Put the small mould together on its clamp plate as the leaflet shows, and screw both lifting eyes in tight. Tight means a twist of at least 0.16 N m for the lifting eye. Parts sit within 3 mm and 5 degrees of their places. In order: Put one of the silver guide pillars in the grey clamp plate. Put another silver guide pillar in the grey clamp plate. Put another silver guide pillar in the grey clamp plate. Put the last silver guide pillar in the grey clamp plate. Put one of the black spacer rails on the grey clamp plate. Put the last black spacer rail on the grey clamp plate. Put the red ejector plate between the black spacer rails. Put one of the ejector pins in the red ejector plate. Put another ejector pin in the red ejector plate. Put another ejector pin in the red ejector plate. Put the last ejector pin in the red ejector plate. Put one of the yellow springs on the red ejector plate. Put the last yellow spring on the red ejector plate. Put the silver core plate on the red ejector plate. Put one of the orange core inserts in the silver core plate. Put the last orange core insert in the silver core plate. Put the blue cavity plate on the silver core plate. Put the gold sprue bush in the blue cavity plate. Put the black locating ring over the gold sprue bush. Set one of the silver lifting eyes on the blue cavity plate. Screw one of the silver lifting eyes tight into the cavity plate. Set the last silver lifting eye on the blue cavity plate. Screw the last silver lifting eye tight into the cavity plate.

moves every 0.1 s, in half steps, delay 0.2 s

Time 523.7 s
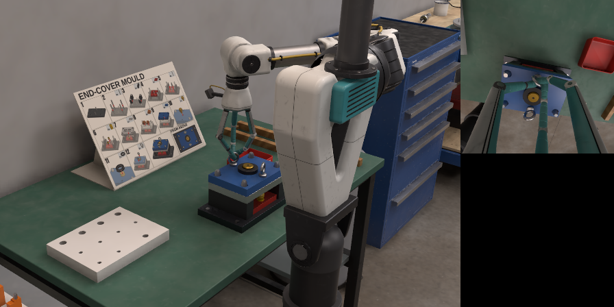C525 R508683649501600499583499556007t500497697i508496698m515510693e598605653

hold
Rt500511496i479494492m502489497
Rt500504498i486498495m496493500
Rt500490501i502507499m481501504
Rt500478503i514514501m469508506
Rt500477503i516516502m466510507
Rt500481502i514515502m469506505
Ri504506501m486496502
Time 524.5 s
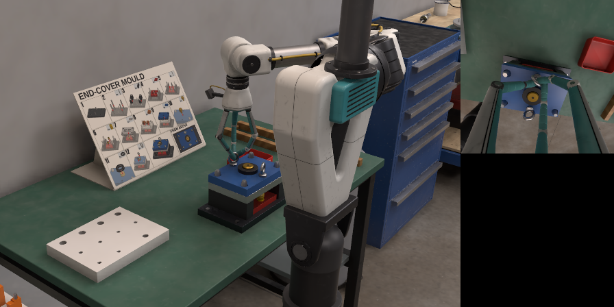C525 R508683649501600499583499556022t500482699i516506698m494516697e598605653

Rt500500501i500501500m496493500
Rt500504500i498498500m502495500
hold
hold
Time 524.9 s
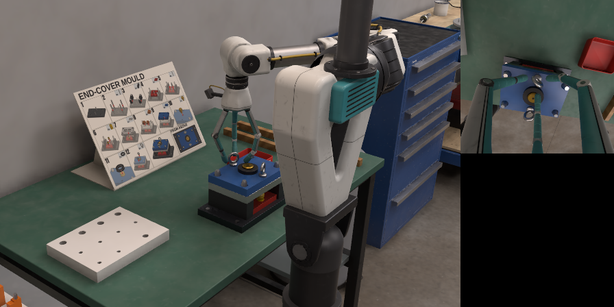C525 R508683649501600499583500556044t500471700i524514700m475514700e598605653

hold
R498470498502502502500t500495500i504502500m496502500
R493444504502496502500t500489500i509505500m491505500
R490438510502472502500t500485500i513508500m487507500
R489452517502446502500t500484500i515509500m486508500
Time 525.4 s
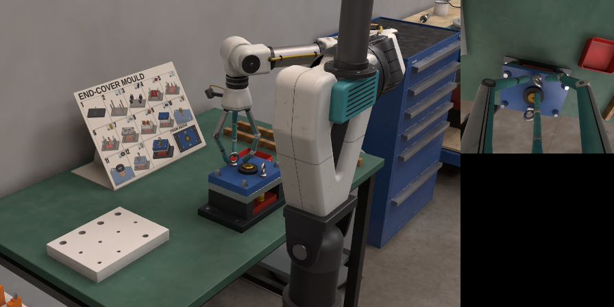C525 R508681649501600500583500555046t500470700i525514700m475515700e598604654

R487472525502426500500t500484500i515509500m485509500
R484484530502416500500t500484500i515508500m485509500
R482492532504414499500t500484500i515508500m485509500
R481496535504414499500t500483500i515508500m485508500
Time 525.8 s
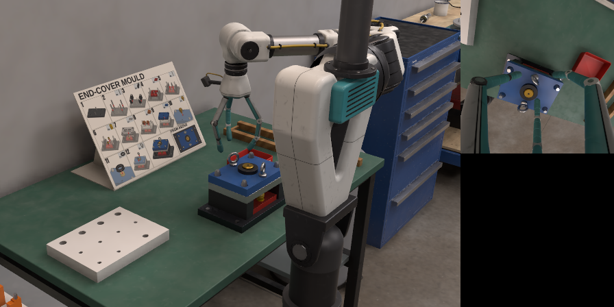C525 R506675652500600501568499574083t500451700i541524700m459524700e597603654

R481496535504414499500t500483500i515509500m485508500
R483496534504414499500t500484500i515509500m485508500e486496503
R483496534504414499500t500485499i514508499m486508499e488496503
R484498532504418499500e490496502
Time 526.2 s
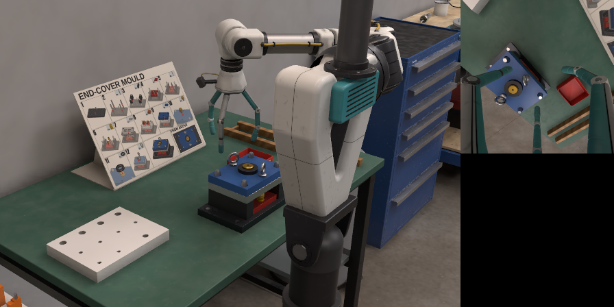C525 R502674659500600502519498598135t500426700i564537700m436537700e594604655

R488498521504440499500t500496500e492500502
Ri501501500m499501500e498500500
hold
hold
